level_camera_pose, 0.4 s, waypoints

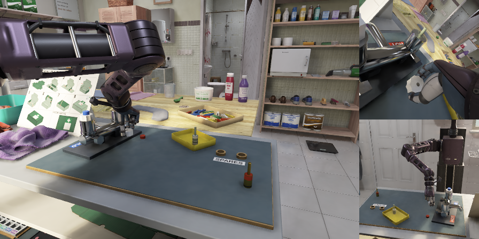R -196 285 772, 0 100 0, 17 0 99, 37, tips 13 13 104, 20 62 105, 5 63 105, -8 36 47, -18 35 42. Base. Camera 1155, 0 30 95, 100 1 0
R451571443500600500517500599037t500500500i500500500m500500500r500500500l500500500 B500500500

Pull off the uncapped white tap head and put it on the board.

R452582441500600500517500599036t500499501i500501500m500501500r500499500
